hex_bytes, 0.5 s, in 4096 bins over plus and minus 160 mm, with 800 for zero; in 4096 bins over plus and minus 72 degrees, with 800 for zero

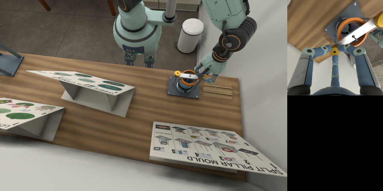R 256 567 296, 0 100 0, -22 0 98, 21, tips 0 -19 145, 16 7 144, -16 10 145. Base. Camera 731, -5 94 34, 100 6 0

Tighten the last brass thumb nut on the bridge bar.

7E68068017F9803E71F628008507BF7927C97A785E7B77A6800800800
